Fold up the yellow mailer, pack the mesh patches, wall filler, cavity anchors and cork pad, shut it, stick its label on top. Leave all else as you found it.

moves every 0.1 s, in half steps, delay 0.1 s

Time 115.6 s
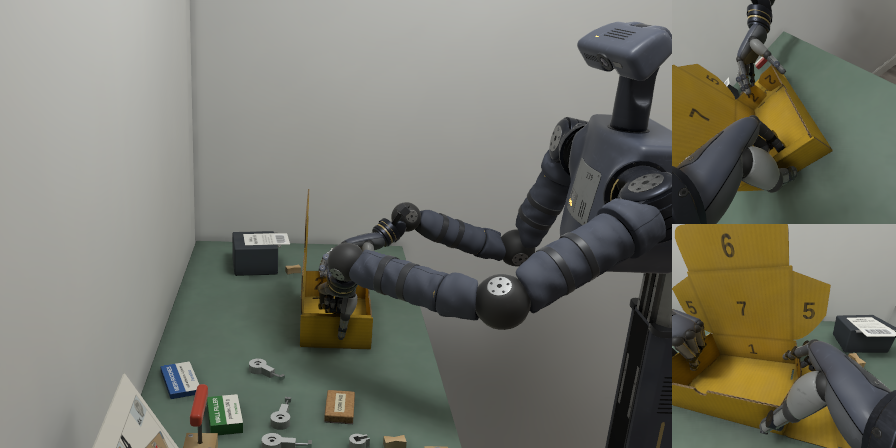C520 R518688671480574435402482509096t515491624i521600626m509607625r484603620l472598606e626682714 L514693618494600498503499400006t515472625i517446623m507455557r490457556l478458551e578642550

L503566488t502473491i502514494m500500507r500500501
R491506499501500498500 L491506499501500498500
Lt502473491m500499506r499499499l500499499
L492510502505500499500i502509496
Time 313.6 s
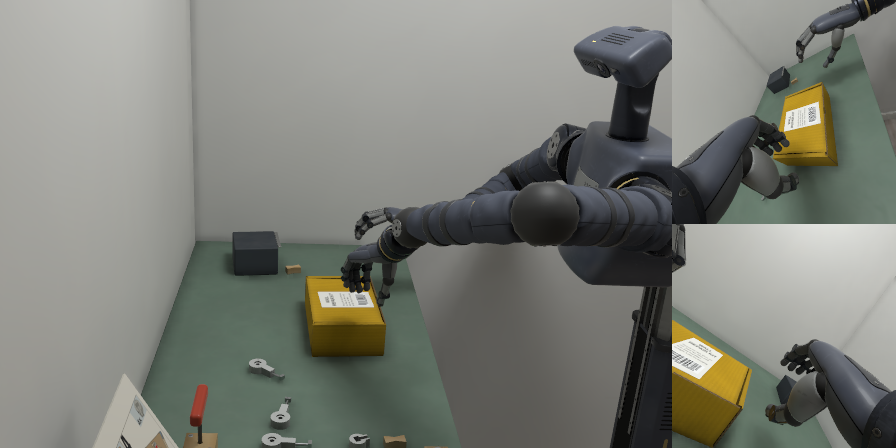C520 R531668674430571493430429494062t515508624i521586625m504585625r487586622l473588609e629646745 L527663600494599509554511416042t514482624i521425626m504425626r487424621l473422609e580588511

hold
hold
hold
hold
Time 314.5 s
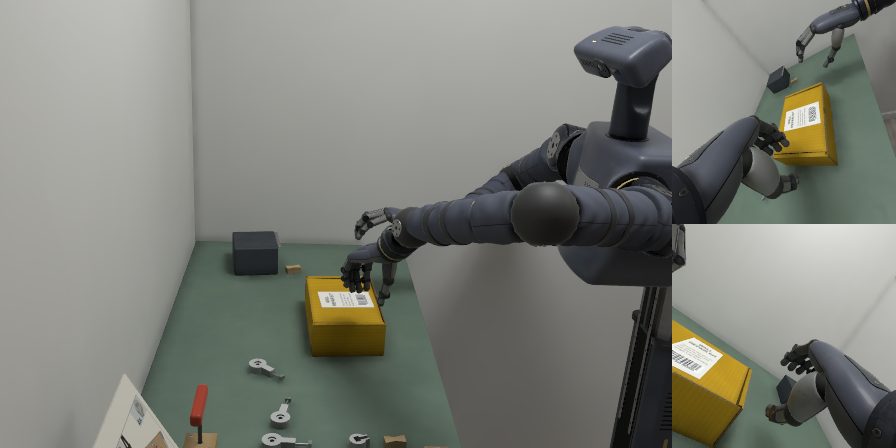C520 R531668674430571493430429494062t515508624i521586625m504585625r487586622l473588609e629646745 L527663599494599509554511416042t515482624i521425626m504425626r487424621l473422609e580587511

done
